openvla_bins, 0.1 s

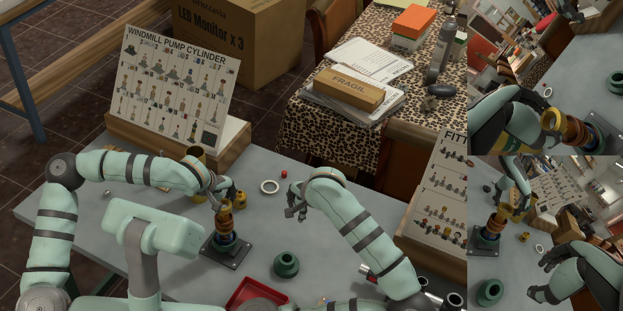R 152 133 1267, 1 72 69, -26 -67 70, 33, tips 13 17 104, 20 62 106, 5 62 105. L -26 123 1348, 1 72 69, -61 56 -57, 35, tips 13 -16 104, 20 -64 105, 5 -63 105. Base. Camera 1214, -1 -72 -69

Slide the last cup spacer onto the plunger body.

128 128 128 128 128 128 105 128 128 128 128 128 128 128 128 128 128 129 129 128 128 128 64 128 128 128 128 128 128 128 128 128 128 128 128
